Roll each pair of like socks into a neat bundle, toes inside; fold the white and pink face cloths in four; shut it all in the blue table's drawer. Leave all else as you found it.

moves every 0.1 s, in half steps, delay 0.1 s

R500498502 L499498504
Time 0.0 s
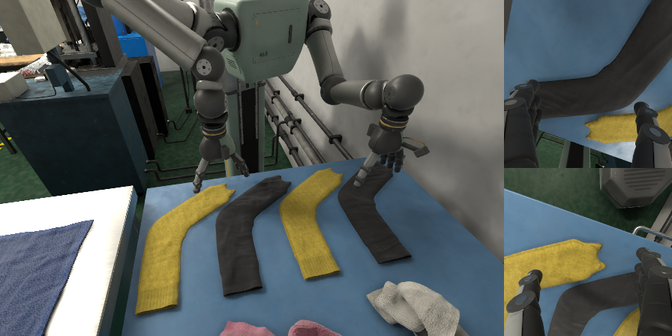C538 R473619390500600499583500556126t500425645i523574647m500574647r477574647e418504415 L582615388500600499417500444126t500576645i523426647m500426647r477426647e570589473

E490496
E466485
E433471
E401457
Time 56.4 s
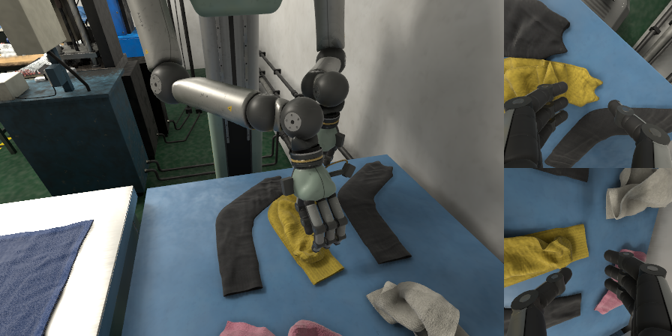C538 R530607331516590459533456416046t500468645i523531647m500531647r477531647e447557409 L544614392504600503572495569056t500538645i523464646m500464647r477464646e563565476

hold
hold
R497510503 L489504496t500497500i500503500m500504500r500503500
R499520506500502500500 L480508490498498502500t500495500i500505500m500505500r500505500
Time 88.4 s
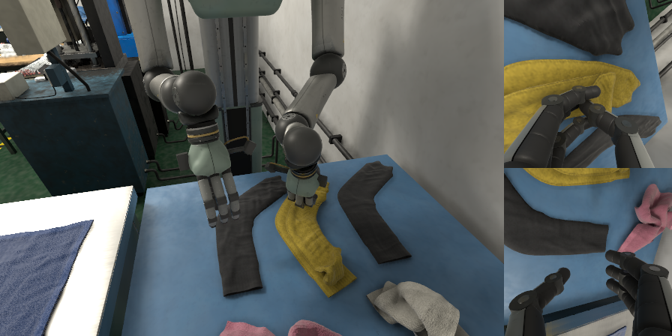C538 R481598340514593465534462414050t500465645i523532646m500533647r477533646e430568437 L531624373519592535544460581000t500498641i523507641m500484650r477509641e549560434

L495508495502500498500i500501500
hold
hold
L502500502500500500500
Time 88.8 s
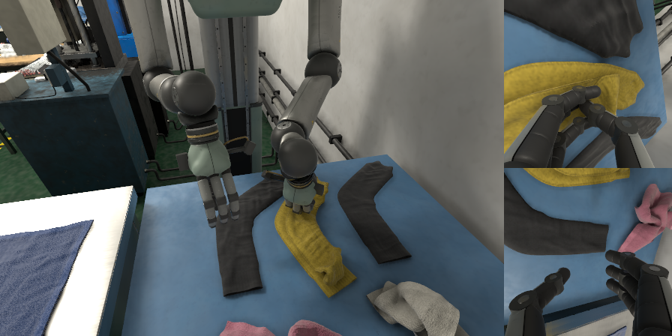C538 R480598340514593465534462414050t500465645i523532646m500533647r477533646e430568437 L530626372520591537543458580000t500497641i523507641m500484650r477509641e547559433

Lt500486491
hold
hold
hold
L502500502
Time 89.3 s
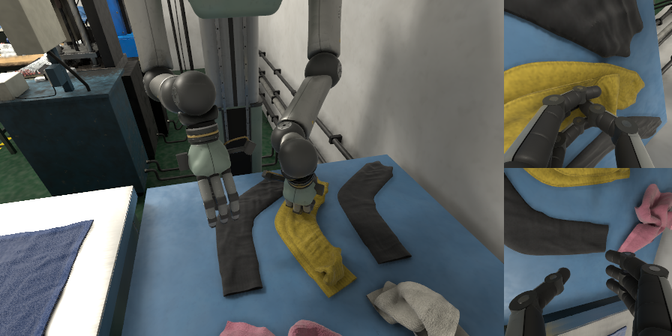C538 R480598340514593465534462414050t500465645i523532646m500533647r477533646e430568437 L531626372520591537543458580000t500497641i523508641m500484650r477509641e547559432

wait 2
L500498500498500502500
L500494500493500503500t500492495i500496502m500519492r500496502
L500494500493500505500t500507500i500485504m500509495r500485504
L498494500493500505500t500520504i500477506m500500497r500481505
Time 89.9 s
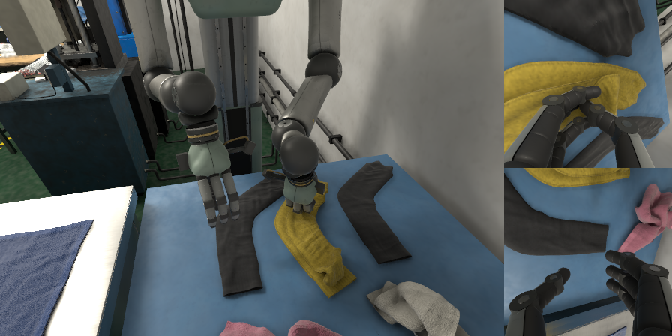C538 R480598340514593465534462414050t500465645i523532646m500533647r477533646e430568437 L531626371518592534544462581000t500498641i523504642m500484650r477505642e548560434

L498492500493500503500t500522504i500480504m500497497r500477504
L498492500493500503500t500522504i500486502m500495498
L498492498493500505500t500511502
L498488498491500504500t500504500m500498500
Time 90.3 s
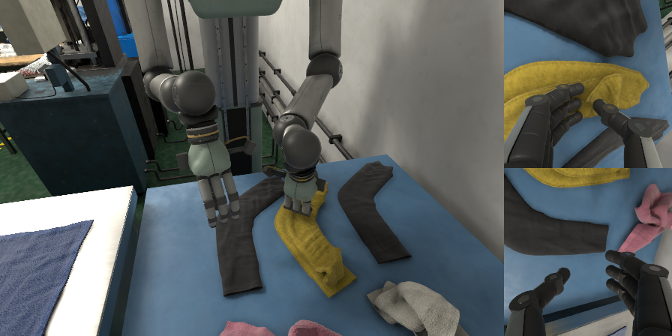C538 R480598340514593465534462414050t500465645i523532646m500533647r477533646e430568437 L530624370515594529545467583020t500520645i523484646m500482646r477483646e549561436

L503474505486504507500i500498500
L507464516484510509500t500499500
L515468528486510509500
L519480535488508508500
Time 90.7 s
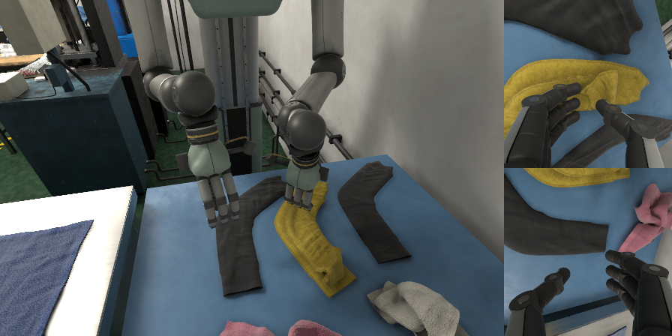C538 R481598340514593465534462414050t500465645i523532646m500533647r477533646e430568437 L531618373511598518551479584021t500520645i523482646m500481646r477482646e555564444

L522492539491508506500
L524500542491508506500
L525502544492508507500
L523500544493508505500
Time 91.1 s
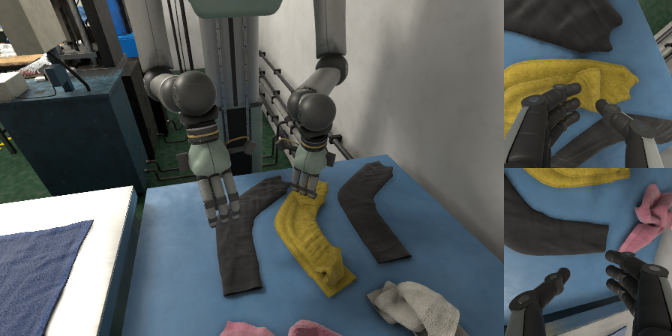C538 R481598340514593465534462414050t500465645i523532646m500533647r477533646e430568437 L537618381507599511556488582021t500520645i523482646m500481646r477482646e560566458

L523500544491508504500
L526502542491508504500
L524506542493508505500
L524512540495506505500
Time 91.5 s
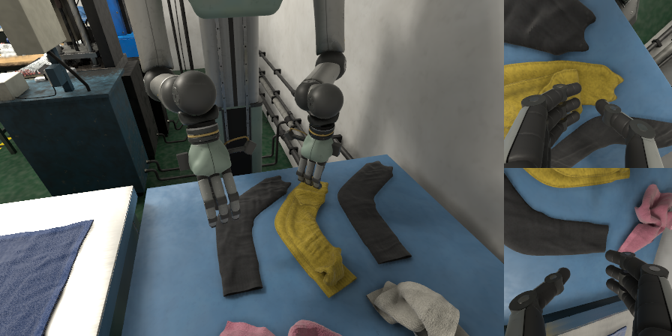C538 R481598340514593465534462414050t500465645i523532646m500533647r477533646e430568437 L542619390503600504562495579021t500520645i523482646m500481646r477482646e562566472

L522516539495506505500
L521516535495506503500
L511510523
hold
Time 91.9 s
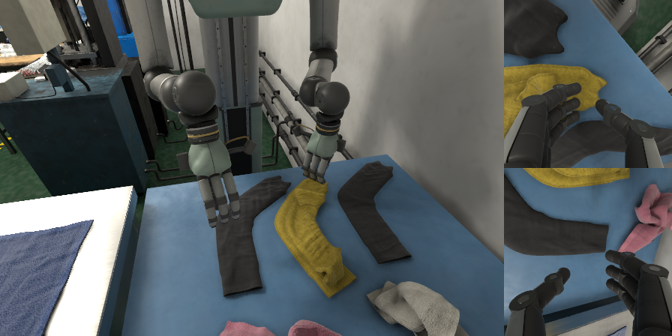C538 R481598340514593465534462414050t500465645i523532646m500533647r477533646e430568437 L546622397501600501565499576021t500520645i523482646m500481646r477482646e558566482

L500500502
L500500500
hold
L498506500
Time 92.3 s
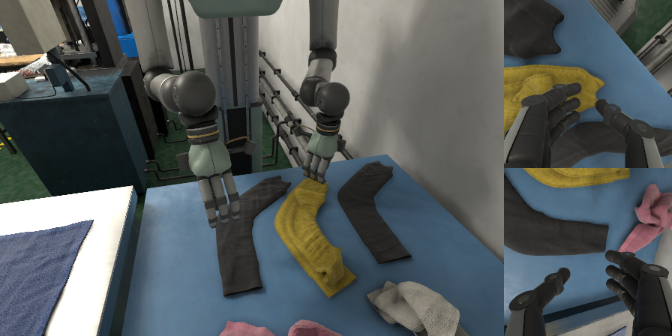C538 R481598340514593465534462414050t500465645i523532646m500533647r477533646e430568437 L546622397501600501565499576021t500520645i523482646m500481646r477482646e558566482

L496514499
L497516497500500502500
L497516497
L497518497498500502500
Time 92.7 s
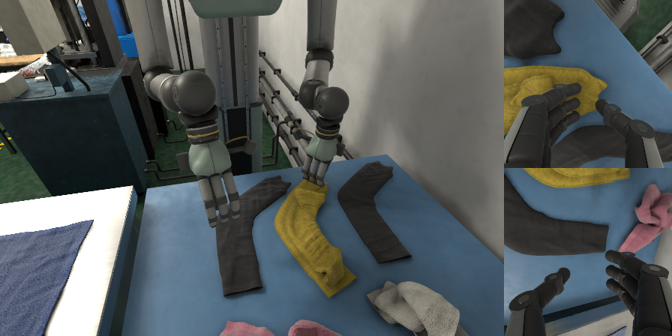C538 R481598340514593465534462414050t500465645i523532646m500533647r477533646e430568437 L546626396500600501565499576021t500520645i523482646m500481646r477482646e554567482

L497516497
L498516500
L500516500
hold
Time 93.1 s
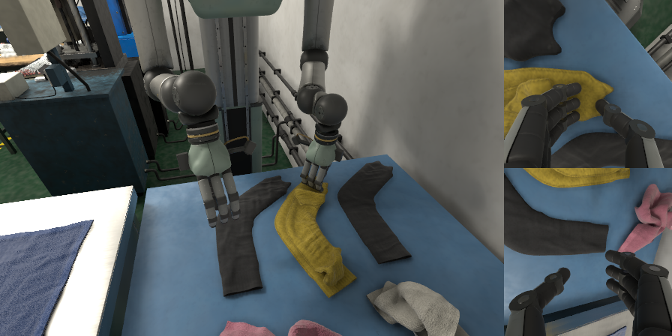C538 R481598340514593465534462414050t500465645i523532646m500533647r477533646e430568437 L545629395500600500565500576020t500520645i523482646m500482646r477483646e550567482

L500506502
Lr500499501
Li500499501
Lt500498500i500500501m500500501r500500501
L500506502t500495500i500503501m500503501r500503501
L500506500i500504501r500504501
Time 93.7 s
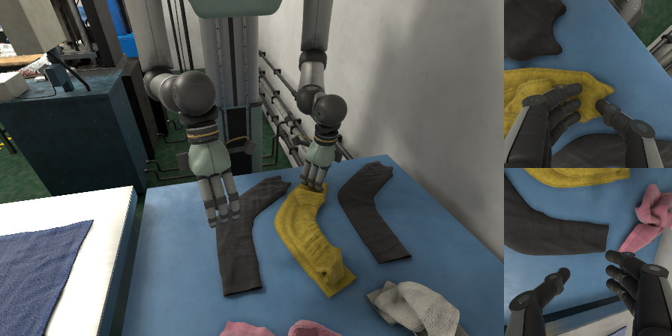C538 R480598340514593465534462414050t500465645i523532646m500533647r477533646e430568437 L545629395500600500565501576017t500518645i523484646m500484646r477484646e550567482

L500506500t500495500i500504500m500504500r500504500
L500506502t500495500i500505500m500504500r500504500
L500506502t500495500i500504500m500504500r500504500
L500506502t500495500i500504500r500504500
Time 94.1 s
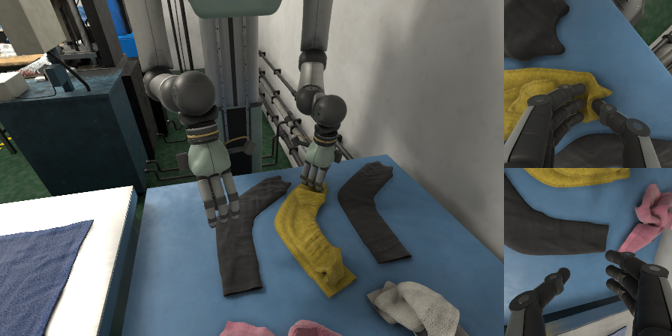C538 R480598340514593465534462414050t500465645i523532646m500533647r477533646e430568437 L544629394499600500565501576007t500513645i523490646m500489646r477490646e550567481

L500506502t500496501i500504501m500503501r500504501
L498506502t500496500i500504501m500503501r500503501
Lt500496500i500504501m500503501r500504501
L500506502t500494500i500505500m500504500r500504500
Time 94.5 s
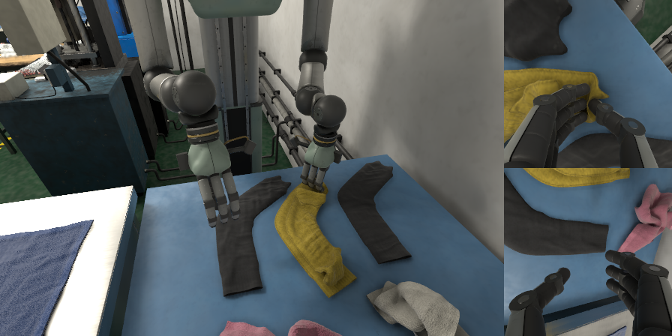C538 R480598340514593465534462414050t500465645i523532646m500533647r477533646e430568437 L544629394500600500565501576000t500510645i523494647m500492647r477494646e550567481

Lt500499499i500505500m500505500r500505500
Lt500498499i500501500m500501500r500501500
Lt500488495i500505498m500507498r500505498
Lt500479490i500508496m500510496r500508496
Lt500473485i500512494m500514494r500511494
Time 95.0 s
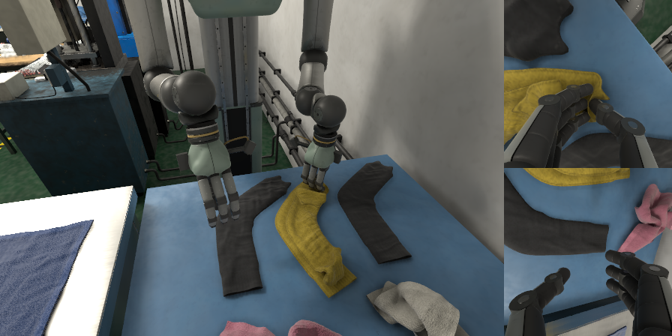C538 R480598340514593465534462414050t500465645i523532646m500533647r477533646e430568437 L544629393500600500565500576000t500510646i523499646m500492647r477499646e550567481

Li500509495
hold
Lr500502499
hold
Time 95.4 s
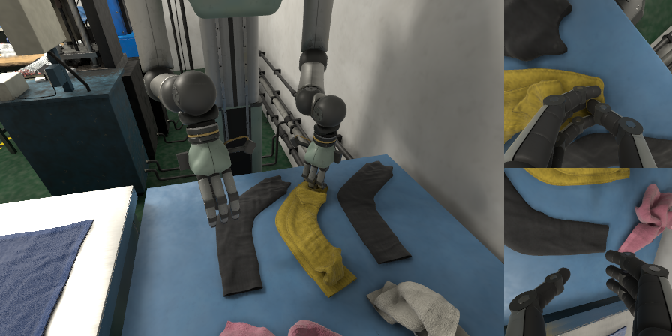C538 R481598340514593465534462414050t500465645i523532646m500533647r477533646e430568437 L544629394500600500565500576000t500507645i523507641m500490646r477508641e550567481

hold
L496496499
L495484497503500497500
L493476494
L495474495503500497500
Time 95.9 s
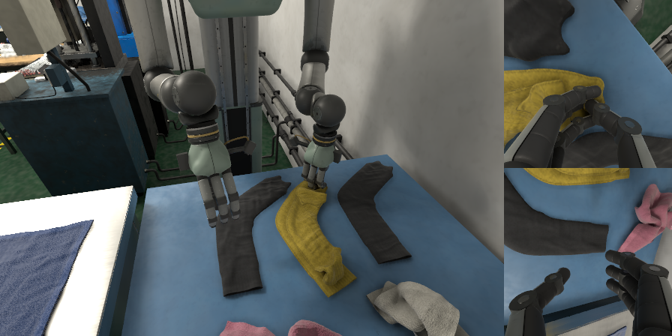C538 R481598340514593465534462414050t500465645i523532646m500533647r477533646e430568437 L543627393501600501565499576000t500503644i523508641m500488648r477508641e554567478

L493474494504498499500i500501500m500520492
L493476492504498499500
L490478490505496497500
L491478486505494497500
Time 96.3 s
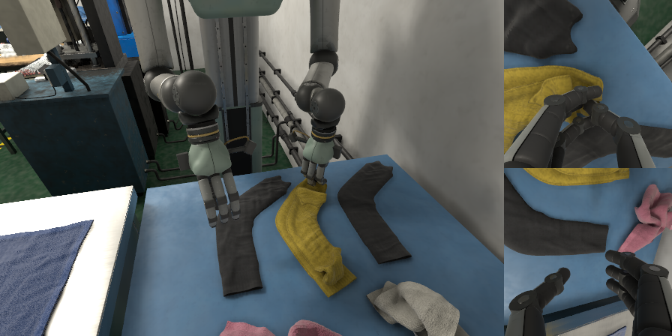C538 R481598340514593465534462414050t500465645i523532646m500533647r477533646e430568437 L542622391503600504564495577000t500503644i523509641m500487648r477508641e560567473

L489480485505494497500
L490482488503496497500
L495488493
hold
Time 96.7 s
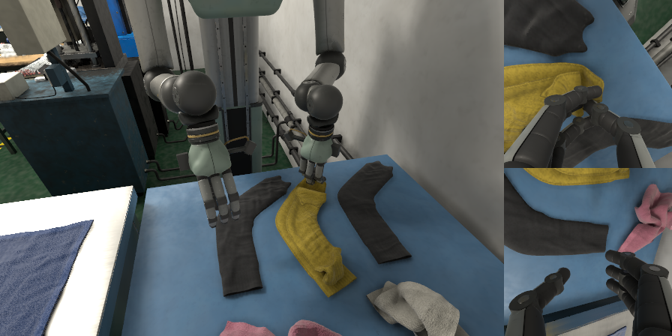C538 R481598340514593465534462414050t500465645i523532646m500533647r477533646e430568437 L540618388505600506561492579000t500503644i523509641m500487648r477508641e562566468

hold
hold
L493502492505496497500
L488504481509494494500
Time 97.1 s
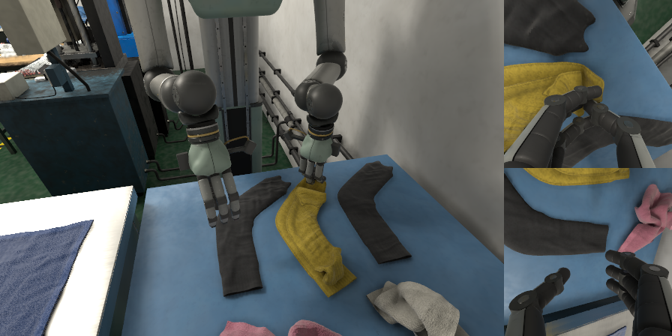C538 R481598340514593465534462414050t500465645i523532646m500533647r477533646e430568437 L540618388505600507560491579000t500503644i523509641m500487648r477508641e562566466

L485502476512494492500
L487502477512494492500
L486506481512494492500
L487508483512494492500
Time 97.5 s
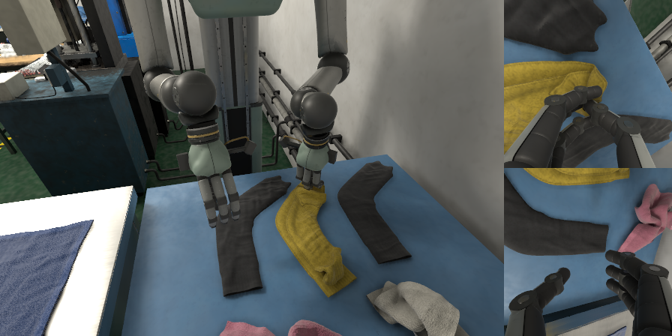C538 R481598340514593465534462414050t500465645i523532646m500533647r477533646e430568437 L537619383510598516556481581000t500503644i523509641m500487648r477508641e560565455

L487512483512494490500
L487514483512494490500
L489516483512494492500t500481488
L491516484512496492500
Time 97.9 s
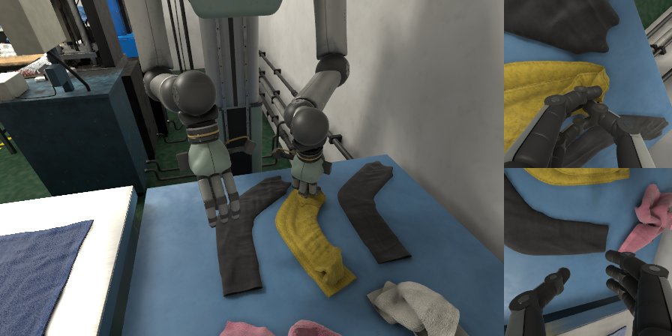C538 R481598340514593465534462414050t500465645i523532646m500533647r477533646e430568437 L535622379516595526550469581000t500502643i523509641m500487648r477508641e556564445

L491518486512496492500
L492516488511496494500
L495510495
L498502500500500498500
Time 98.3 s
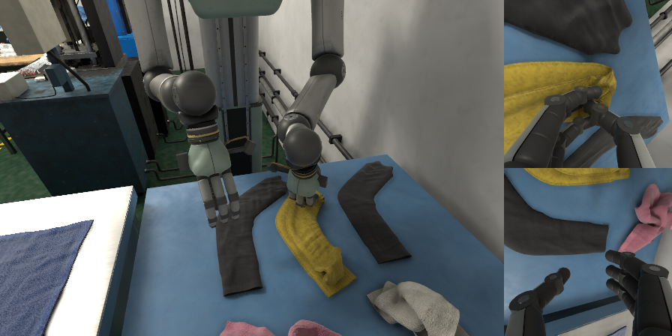C538 R481598340514593465534462414050t500465645i523532646m500533647r477533646e430568437 L533626376520591535546460579000t500502643i523509641m500487648r477508641e550562438

L501500504
hold
hold
hold
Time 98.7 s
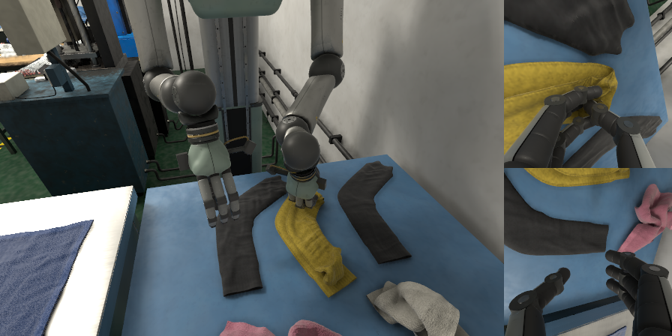C538 R481598340514593465534462414050t500465645i523532646m500533647r477533646e430568437 L533626376521591535546460579000t500502643i523509641m500487648r477508641e551562438

L498496500t500485490i500497501m500517493r500497501
L497494497t500501497i500484504m500504497r500484505
L497494495t500520501i500475505m500490498r500470506
L499496496498500502500t500522502i500471505m500486499r500467505
L498496498t500528502i500478502m500483499r500476502
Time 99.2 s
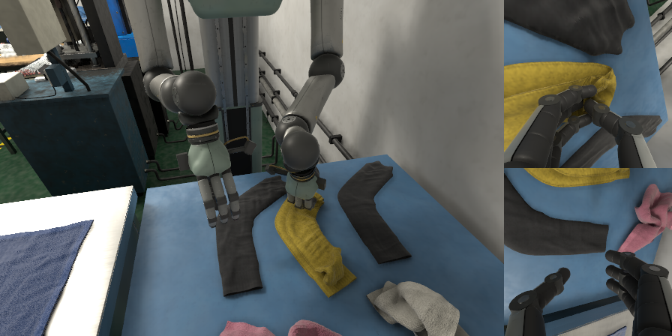C538 R481598340514593465534462414050t500465645i523532646m500533647r477533646e430568437 L533625375521592535546460579007t500509643i523493645m500485646r477490646e550561437

L496496499498500502500t500517501i500483501m500490500
L497496497498500502500t500509500i500491500
L497496495495500503500
L494496491491500506500
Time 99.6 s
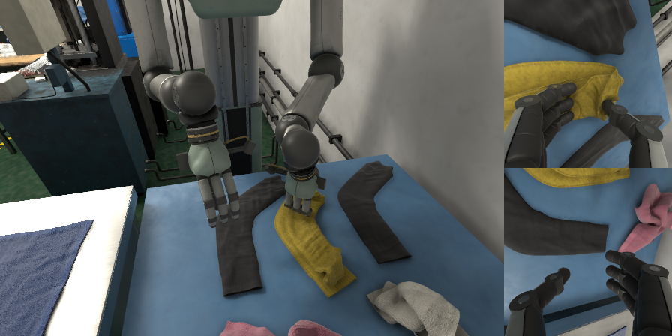C538 R481598340514593465534462414050t500465645i523532646m500533647r477533646e430568437 L532625374519592533546462580040t500529645i523473647m500472646r477472647e550561437

L489492485486500507500
L489486485484500509500
L491480486483500511500
L498470498481500512500
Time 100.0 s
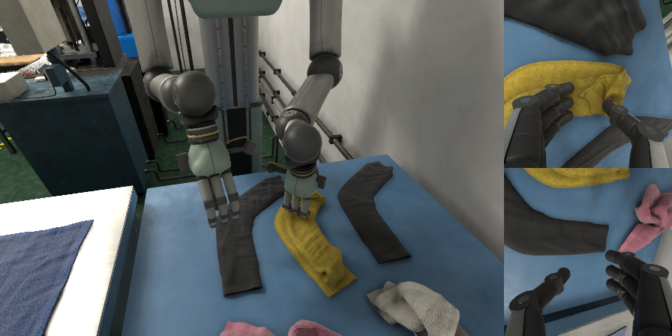C538 R480598340514593465534462414050t500465645i523532646m500533647r477533646e430568437 L530623370513596523549473583040t500530645i523472647m500472646r477472647e550563441

L504464509477500511500
L513466523477500513500e527514557
L519472535476500515500
L522486541477500513500
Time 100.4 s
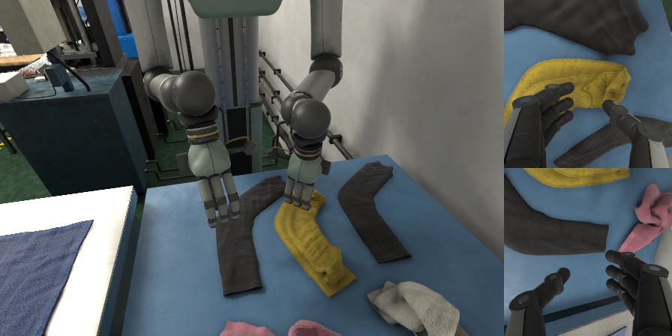C538 R480598340514593465534462414050t500465645i523532646m500533647r477533646e430568437 L531616372504600507550492586040t500529645i523472647m500472646r477472647e555566454

L521494543479500510500
L515498528489500506500
L506500509
hold
